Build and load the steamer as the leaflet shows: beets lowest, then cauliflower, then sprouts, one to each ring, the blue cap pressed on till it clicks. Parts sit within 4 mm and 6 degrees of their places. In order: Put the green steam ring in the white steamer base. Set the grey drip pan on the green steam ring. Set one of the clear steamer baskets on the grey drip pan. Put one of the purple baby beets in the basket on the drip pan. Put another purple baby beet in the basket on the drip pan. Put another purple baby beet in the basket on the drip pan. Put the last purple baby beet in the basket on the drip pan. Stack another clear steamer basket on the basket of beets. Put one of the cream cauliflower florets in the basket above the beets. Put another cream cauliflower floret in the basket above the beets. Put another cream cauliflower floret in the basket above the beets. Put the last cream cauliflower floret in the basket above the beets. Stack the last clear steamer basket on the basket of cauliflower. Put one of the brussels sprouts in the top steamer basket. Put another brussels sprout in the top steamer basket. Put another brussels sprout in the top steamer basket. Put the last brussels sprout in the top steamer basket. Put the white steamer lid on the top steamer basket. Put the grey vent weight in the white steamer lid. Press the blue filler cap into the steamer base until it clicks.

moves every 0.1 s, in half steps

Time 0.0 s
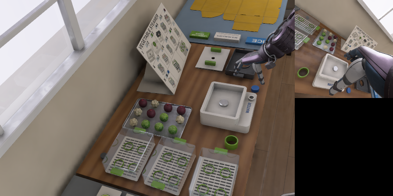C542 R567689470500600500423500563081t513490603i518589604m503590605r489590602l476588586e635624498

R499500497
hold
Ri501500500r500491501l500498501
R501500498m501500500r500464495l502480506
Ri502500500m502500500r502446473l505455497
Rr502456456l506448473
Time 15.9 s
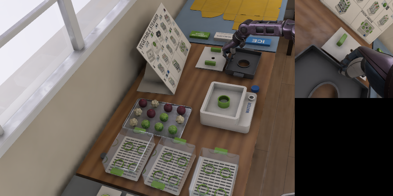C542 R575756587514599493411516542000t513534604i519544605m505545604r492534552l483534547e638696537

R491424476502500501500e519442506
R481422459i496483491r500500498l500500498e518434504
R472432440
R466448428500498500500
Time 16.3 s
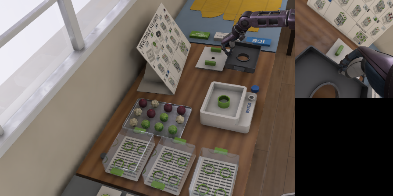C542 R572743581514599494411515543000t513534604i520544605m506545605r492533550l482534545e642683538

R463460420502498501500i496484492r500501498l500501499
R460468417502498501500
R459474414e484462486
R457478414500498500500e479464482
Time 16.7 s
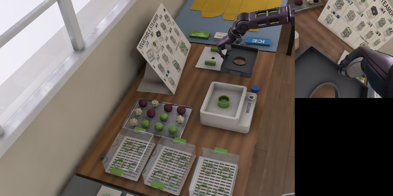C542 R563735563513599496410514542000t512534604i519544605m506545605r492534548l482535544e642675536

R457480414502498501500e476466481
R458484412502498501500r500501499l500501499
R459486414502498501500e472486483
R459490414
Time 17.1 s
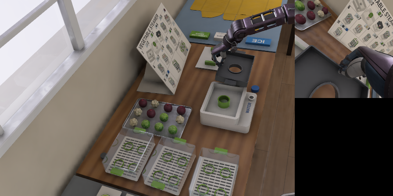C542 R555732546512599497410512541000t512534604i519544605m506545605r492535548l482535543e636669532

R459494414500498500500
R457496414502498501500
R457498414502498501500
R458500412502498501500
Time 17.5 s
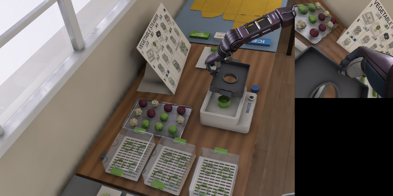C542 R547731531512599498409511540000t512534604i519544605m506545605r492535547l482536543e627667527

R461502415502498501500e453488462
R464504423502498501500e456488461
R470504434e463500471
R479502454e475508482
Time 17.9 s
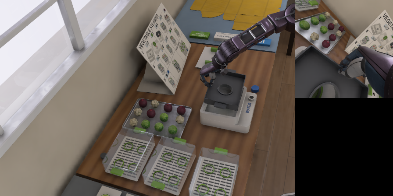C542 R538732513511599500408510539000t512534604i519544605m506545605r492535547l482536543e618666520

R490500478
hold
hold
hold
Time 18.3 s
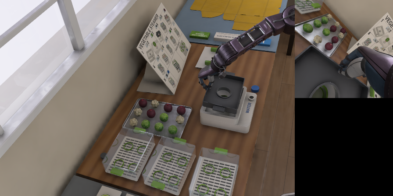C542 R537732510511599500408510539000t512534604i519544605m506545605r492535547l482536543e617667519

hold
R499506497498504495500
R499512497493506490500
R499516497495504491500
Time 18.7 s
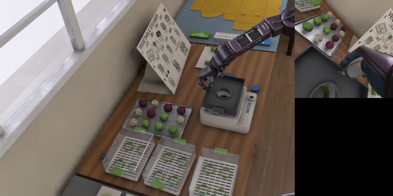C542 R537734510515599496410515541000t512534604i519544605m506545605r492535547l482536543e615668518

R501516498e494520504
R502514496e499520506
R502514496e499520506
R502508495
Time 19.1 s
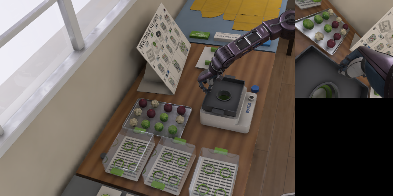C542 R537737510516599497410516541000t512534604i519544605m506545605r492535547l482536543e615672519

R503504493
R501506494496502498500
R499512497493500495500
R500516500492500494500
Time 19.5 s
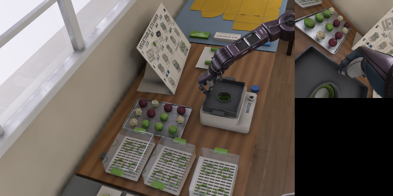C542 R537739510518598494411519541000t512534604i519544605m506545605r492535547l482536543e614674519

R500516500492500494500
R500510500
hold
R499500497
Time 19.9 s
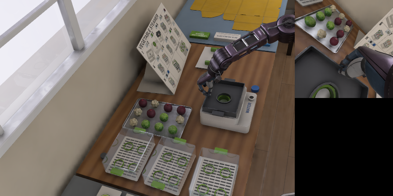C542 R537741510519598491411521540000t512534604i519544605m506545605r492535547l482536543e614676520

hold
hold
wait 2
Rt504526486i498488494m498489494r500501500
R501498498t501510496i500496498m499496498
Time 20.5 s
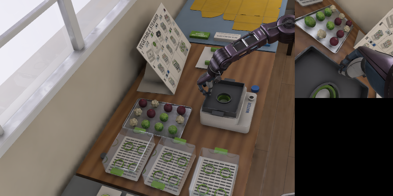C542 R537741510519598491411521540000t512534604i519544605m503545605r492536547l482536543e613676519

R501496498t500499500i500501500m501501500r500499500
R503492499t501497500i500503500m503503500r500499500
R502476505500504500500t501496500i499505500m501505500
R505460518500510500500t501491500i500510500m501510500r500500503l500498502
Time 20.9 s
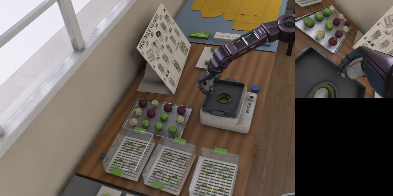C542 R537738511519598490412522542006t512530605i519548605m505549605r492535547l482535543e614676520

R510454546500522500500i501508500m500507501r500499503l500499502
R514460572502534501500t500495500i501505500r500499506l500499504
R516476588501542503500t500499500i501501500l500499502e517488512
R520488594501546503500l501498503
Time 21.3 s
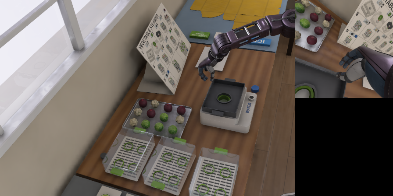C542 R539732524516598487422521560018t513524605i520554605m505555606r492534553l482534546e618672522

R520500594502544501500r499500503l501499503
R519508591504544500500l500500501
R514520572504534500500l500500502
R510528548502524501500
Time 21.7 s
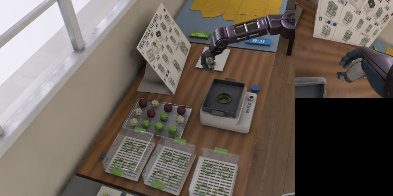C542 R543735544511598484445520581018t513524605i520554605m505555606r491534556l482533549e619675524

R506520522502512501500
hold
hold
hold
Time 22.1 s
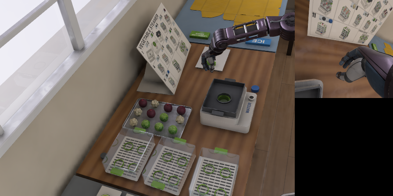C542 R543737546510598484448519583018t513524605i520554605m505555606r491534556l482533550e618677524

hold
B502500506
B507499516
B512499528
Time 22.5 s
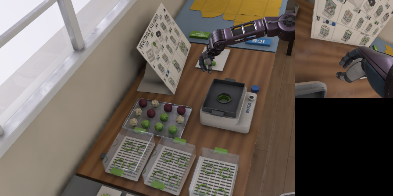C542 R539736543510598484445519581018t513524605i520554605m505555606r491534556l482533550e616677524

R496502500 B516499538
B520499549
B524498557
B527498565
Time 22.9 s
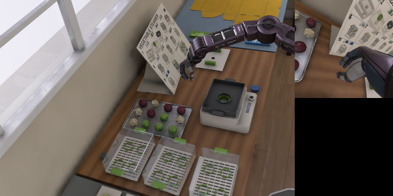C542 R515737531513598486433519572018t513524605i520554605m505555606r491534556l482533550e596677523

B530498572
B532499577
B534499579
B534499581
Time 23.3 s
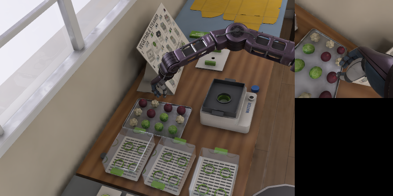C542 R487737509515598489420519558018t513524605i520554605m505555606r491534556l482533550e565677516

B533498580
B533498579
B532498575
B529499569
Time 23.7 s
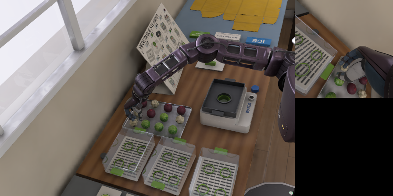C542 R458737474518598493408519536018t513524605i520554605m505555606r491534556l482533550e535677502

B526499563
B522499554
B519498545
B514499534
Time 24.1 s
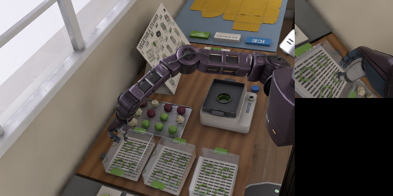C542 R446737449519598496404519521018t513524605i520554605m505555606r491534556l482533550e516677488

B509499523
B504500511
hold
hold
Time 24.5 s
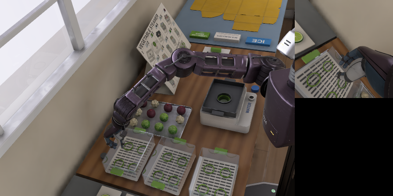C542 R445736444519598496404519518018t513524605i520554605m505555606r491534556l482533550e512677484

hold
hold
hold
hold
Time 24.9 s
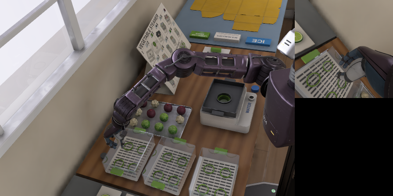C542 R444737444519598496404519518018t513524605i520554605m505555606r491534556l482533550e512677484

R488502519500512500500
R470504539500522500500
R461508549502526501500
R466508544501526503500
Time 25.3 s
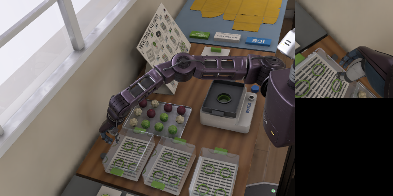C542 R438738452518598494407519532018t513524605i520554605m505555606r491534556l482533550e511681482

R480504526501516503500
hold
hold
hold
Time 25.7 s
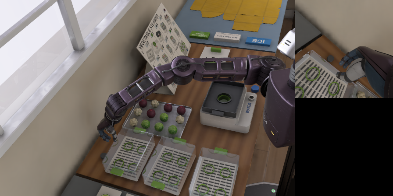C542 R436739454517598493409518537018t513524605i520554605m505555606r491534556l482533550e511683480

R502524501
R502548501500502500500
R501558498
R501548498
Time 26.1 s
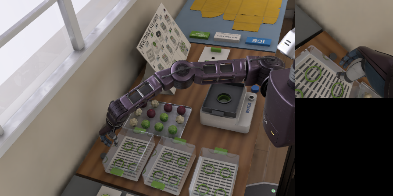C542 R436746455517598493409519538018t513524605i520554605m505555606r491534556l482533550e510687480

R503530497
hold
hold
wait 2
Rt500505500i500495500m500494500
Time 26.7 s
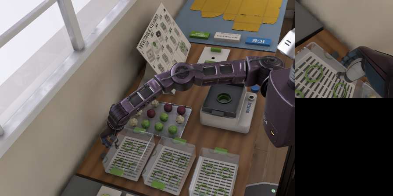C542 R436750455517598493409518538018t513524605i520554605m505554606r491534556l482533550e510690479

hold
Rt500505500i500495500m500494500
Rt500505500i500495500m500494500
Rt500505500i500495500m500494500
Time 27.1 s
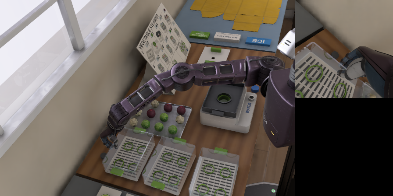C542 R436750455517598493409518538004t513530605i520548606m505547606r491534556l482533550e510690479

Rt500505500i500494500m500494500
Rt500505500i500495500m500500499
Rt500508497i499497498m500495497r500500499
Rt502521490i497491495m499489493r500500498l500501499
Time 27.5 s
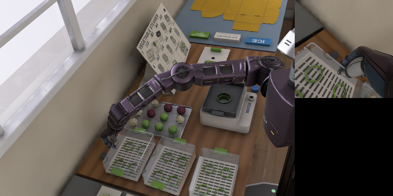C542 R436750455517598493409518538000t513533605i520545606m506545605r491534556l482533550e510690479

Rt504531482i496486492m498484491r500500497l501500498
Rt505533480i496484492m498483490
Rr500500498l501500498
Rt505532481r500500498l501500498
Rr500500498
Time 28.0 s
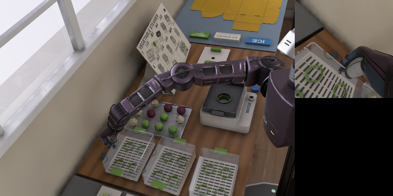C542 R436751454517598493409518538000t513534604i520544605m505544605r491534552l483533547e510690480

R502496501r500500498l500500498
hold
Rr500500498l500500498
hold
Rr500501498l500501499
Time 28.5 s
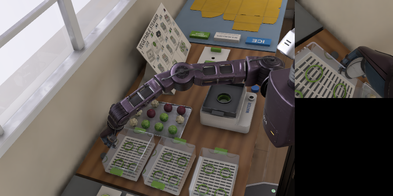C542 R436750455517598493409518538000t513534604i520544605m505544605r492533550l482533544e510690480

R503486497
R503468497
R503446499e503466499
R504426500r500501499l500501499
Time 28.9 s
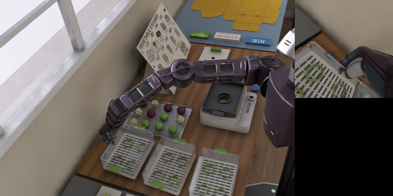C542 R436743455517598493409518538000t513534604i520544605m505544605r492534549l482534544e510686480

R512416499
R525418498
R544430495500498500500
R566450494
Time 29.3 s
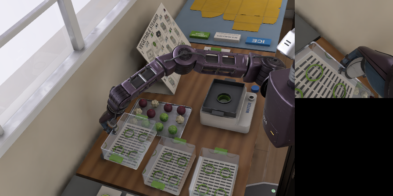C542 R442728454516599493409517537000t513534604i520544605m505544605r492535548l482535543e512675485

R584466493503498499500r500501499
R590476494503498499500e527448553
R588478493e528452545
R586478492501498498500e528460541
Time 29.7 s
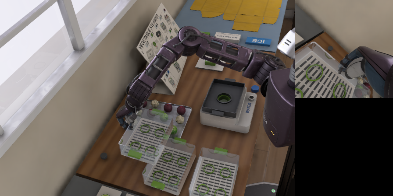C542 R459723453515599495408516536000t513534604i520544605m505544605r492536547l482535543e518664497

R580480491e525468533
R569482493501498498500e523470523
R548488495e519474512
R526494496e511486505
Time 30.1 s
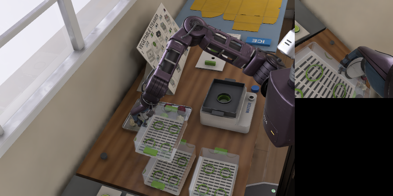C542 R471720453515599496408515535000t513534604i520544605m505544605r492536547l482535543e523657502

Re502496501
hold
hold
hold
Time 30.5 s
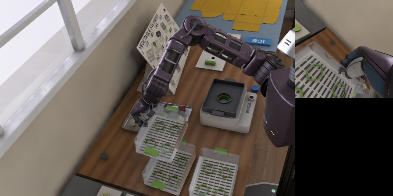C542 R472720453515599496408516535000t513534604i520544605m505544605r492536547l482535543e523657502

hold
R503498497
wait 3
B499497499
B494490497
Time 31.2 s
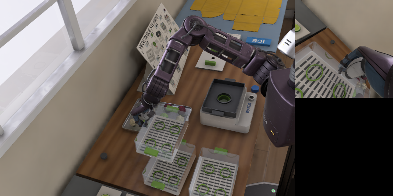C542 R472720453515599496408516535000t513534604i520544605m505544605r492536547l482535543e523657503

R503498499498500499500 B488479493
R507496505 B481468489
B476459486
B471452484
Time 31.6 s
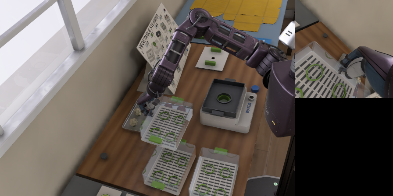C542 R478720470515599495409516538000t513534604i520544605m505544605r492536547l482535543e531657519

B468446483
R501498498 B467443482
B468445481
B469448482
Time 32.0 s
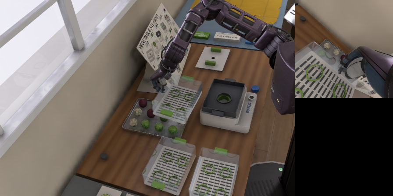C542 R490720502515599494411516542000t513534604i520544605m505544605r492536547l482535543e546657547

B472453484
B476459487
Rt504532480m499485491 B481468489
B487478493
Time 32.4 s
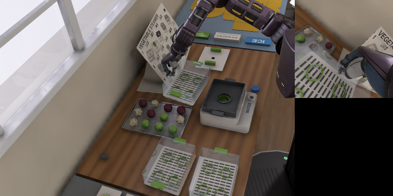C542 R500720524515599493413516546000t513534604i520544605m505544605r492536547l482535543e558657568

B494490496
hold
R498500495501500498500
hold
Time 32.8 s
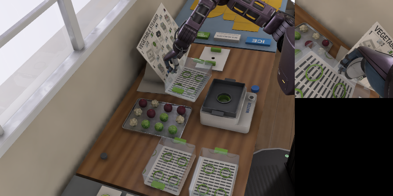C542 R503720528515599493413516547000t513534604i520544605m505544605r492536547l482535543e560657571

hold
R504496502
hold
hold
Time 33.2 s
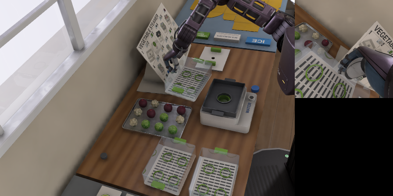C542 R503720529515599493413517547000t513534604i520544605m505544605r492536547l482535543e560657571

hold
hold
R517484492500498500500e509480495
R532472481e517464490
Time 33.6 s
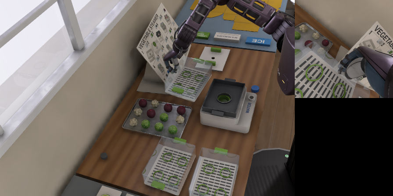C542 R503720529515599493413517547000t513534604i520544605m505544605r492536547l482535543e561655571

R556474466503496499500e522460490
R575486459503494497500e519468491
R584496454503492497500e516468488
R587502451503490499500e521458472
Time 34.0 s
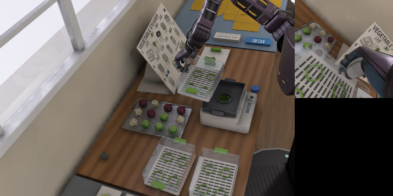C542 R517717521515599496411516543000t513534604i520544605m505544605r492536547l482535543e565648569

R587506451503492499500e520456465
R584506454503492497500e514468467
R571504461e508478473
R552502470501496498500
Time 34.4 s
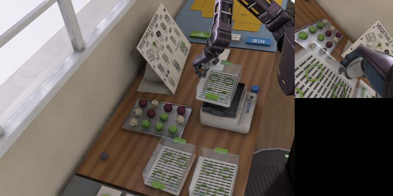C542 R534718512516599499409515538000t513534604i520544605m505544605r492536547l482535543e568640562

R530500482
R512500492
hold
hold
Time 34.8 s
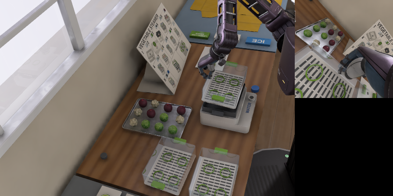C542 R538718511516599499409515538000t513534604i520544605m505544605r492536547l482535543e568639560

hold
hold
R501510498501498498500
R501522498
